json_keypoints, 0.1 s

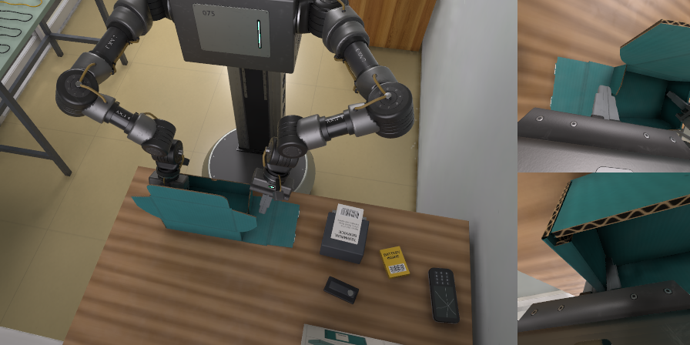R 547 -139 28, 48 0 -88, 1 100 0, 9. L 535 159 117, 36 -22 -91, -4 -97 22, 0. Base. Camera 1083 313 1239, -50 -14 -85, -20 98 -5
{"right": {"points": [489.2, -138.5, 133.7, 546.3, -153.7, 28.2, 546.7, -124.3, 28.3]}, "left": {"points": [492.3, 185.1, 225.4, 535.0, 149.1, 118.8, 535.7, 168.5, 114.3]}, "base": [0.0, 0.0, 0.000]}

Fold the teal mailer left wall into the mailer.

{"right": {"points": [488.6, -140.8, 127.8, 548.3, -153.4, 23.6, 548.6, -126.3, 24.0]}, "left": {"points": [511.2, 233.4, 231.9, 542.6, 181.5, 127.9, 543.4, 200.1, 120.7]}}
